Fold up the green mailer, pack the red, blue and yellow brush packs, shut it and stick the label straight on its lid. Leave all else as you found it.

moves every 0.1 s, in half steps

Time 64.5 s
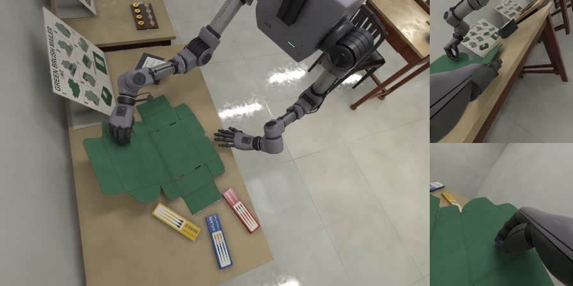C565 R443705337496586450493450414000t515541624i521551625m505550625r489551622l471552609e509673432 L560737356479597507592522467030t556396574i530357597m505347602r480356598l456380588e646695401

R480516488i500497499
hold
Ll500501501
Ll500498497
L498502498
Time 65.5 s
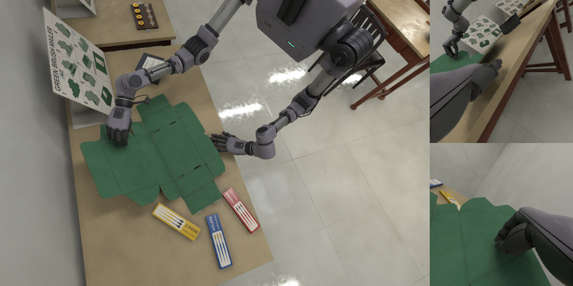C565 R442706336496586450493450414000t515541624i521551625m505550625r489551622l471552609e507670430 L552742351479597508592522467030t556396574i530357597m505347602r480356598l456380588e637696397

L458500477
L474500485
hold
L502500500
hold
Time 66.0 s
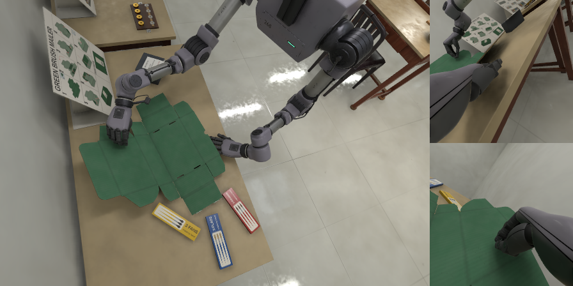C565 R442706336496586450493450414000t515541624i521551625m505550625r489551622l471552609e507670430 L547742348479597508592522467030t556396574i530357597m505347602r480356598l456380588e631697394

R502498502
R520482512
R542466525
R555458531502498500500
R557460531502496500500
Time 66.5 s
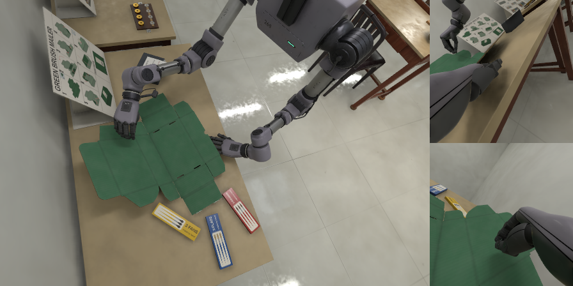C565 R450699341496587450493450414000t515541624i521551625m505550625r489551622l471552609e514678434 L547742348479597508592522467030t556396574i530357597m505347602r480356598l456380588e631697394

R556484521502486500500
R558516513504476500500
R564536509506468500500
R564542509506464500500 Ll500501501
R564542507506464500500 Ll500498497
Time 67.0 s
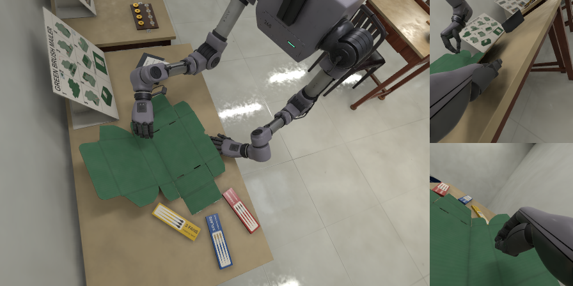C565 R466705345506589454515454413000t515541624i521551625m505550625r489551622l471552609e520682437 L547742348479597507592522467030t556396574i530357597m505347602r480356598l456381590e631697394

R564544509506462500500
R564542507506464500500
R562544507506466500500
R548550505504474500500
R528556503502484500500
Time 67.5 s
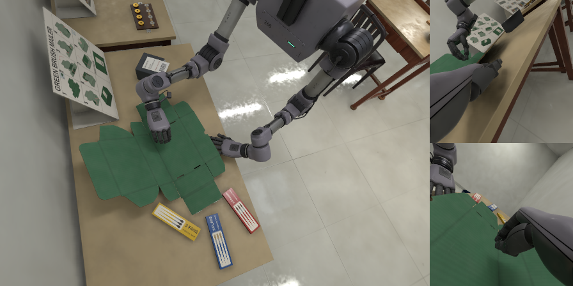C565 R482717347518590461539457418000t515541624i521551625m505550625r489551622l471552609e522682435 L547742348479597507592522467030t556396574i530357597m505347602r480356598l456380588e631697394

R512562502502492500500
R502560502
R500538500
R500514500
Rt501509497i499494498m500498499
Rt503521491i499487495m500494497 Ll499497496
